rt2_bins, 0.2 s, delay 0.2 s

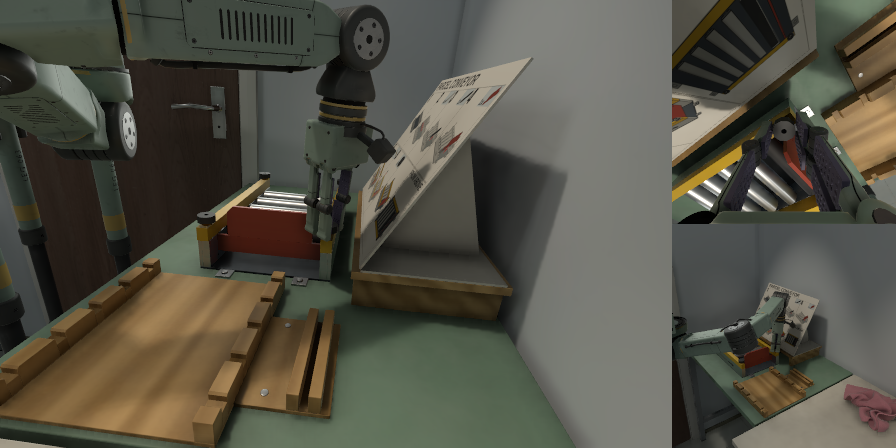R 674 -90 91, -7 5 -100, -57 -82 -1, 29. Base. Camera 734 -554 268, -10 93 -36, 99 13 7

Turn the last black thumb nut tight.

0 129 128 127 121 120 128 170 128 128 128
